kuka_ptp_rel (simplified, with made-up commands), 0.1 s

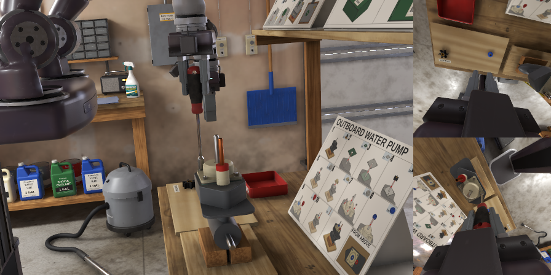R joints -22 14 13 114 -1 39 131, 377 -64 394, 0 -1 -100, -95 32 0, 33. L joints -1 34 14 107 0 24 1, 437 184 284, 0 0 -100, 1 -100 0, 19. Torso joints 984. Base. Camera 267 -1110 533, 12 97 -23, 99 -14 -7

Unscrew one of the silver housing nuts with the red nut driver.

R: PTP_REL {A1 -0.09, A2 0.01, A3 -0.09, A4 -0.15, A5 0.00, A6 0.25, A7 1.59}
R: GRIP(23.1)
